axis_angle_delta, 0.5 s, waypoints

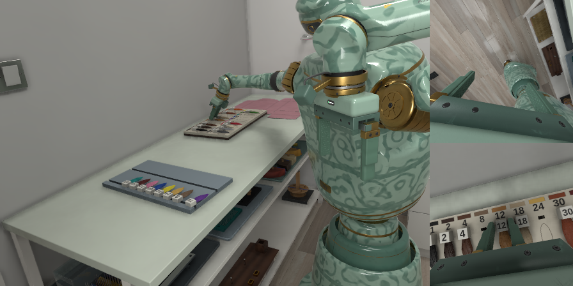R 295 -845 47, 34 -35 -87, -71 -70 0, 29. L 336 333 251, -4 0 -100, 1 -100 0, 110. Base. Camera 666 798 490, -20 -92 -33, -96 25 -10

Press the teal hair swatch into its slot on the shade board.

right position: 2.6 3.4 3.7; rotation: 0.01 0.00 1.00 5.4
left position: 0.0 0.0 0.0
base: 0.0 0.0 0.0
